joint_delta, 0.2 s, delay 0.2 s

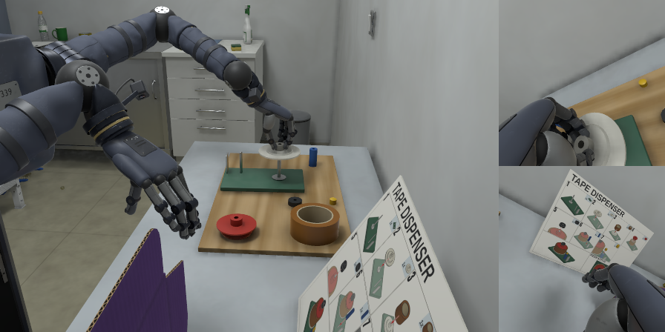R joints 78 27 -65 110 -131 102 -110, 539 -60 218, 0 0 -100, 100 0 0, 96, tips 15 -12 123, 21 106 124, 4 106 125, -13 107 122, -28 104 102. L joints -27 106 10 107 59 -55 78, 503 518 130, 1 2 -100, -78 -62 -2, 16, tips 16 -34 123, 21 -64 125, 3 -66 125, -12 -60 122, -28 -62 109. Torso joints 654. Base. Camera 918 -534 556, -40 83 -40, 90 43 -1

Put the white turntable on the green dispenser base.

L489501503499493506507486t501481493i499512496m501510496r500500500l500500500 B500500500
